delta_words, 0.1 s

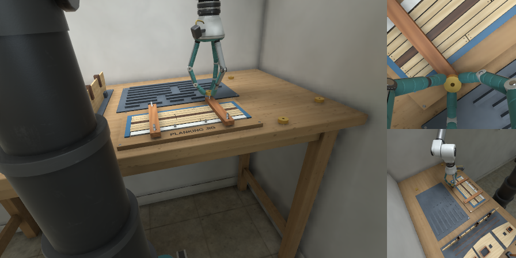R 40 197 589, 0 100 0, -56 0 83, 19, tips 0 -15 199, 15 9 199, -14 8 199. Base. Camera 1070, -3 49 87, 100 6 0

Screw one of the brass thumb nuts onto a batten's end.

R down 3 close 15t500513496i482490493m515492494 B500500500
